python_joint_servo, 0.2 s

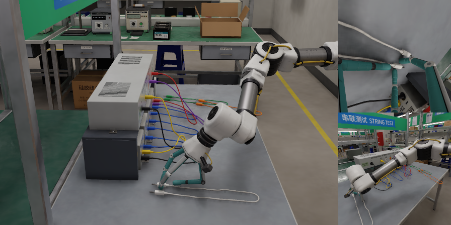R joints 104 -8 -116 70 65 -65 96, 790 174 786, 57 -5 -82, 82 -8 57, 25, tips 0 -16 168, 17 10 199, -17 10 199. Torso joints 223. Base. Camera 736 1152 1460, 4 -92 -40, -100 -4 0
arm.servo_j([1.807, -0.135, -2.019, 1.227, 1.133, -1.142, 1.670])
arm.gripper.move(0.025)
arm.move_thumb(0.000, -0.016, 0.168)
arm.move_index(0.017, 0.010, 0.199)
arm.move_middle(-0.017, 0.010, 0.199)
torso.move(0.223)
base.move(0.000, 0.000, 0.000)

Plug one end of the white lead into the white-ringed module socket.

arm.gripper.move(0.021)
arm.move_index(0.011, 0.006, 0.197)
arm.move_middle(-0.011, 0.007, 0.197)
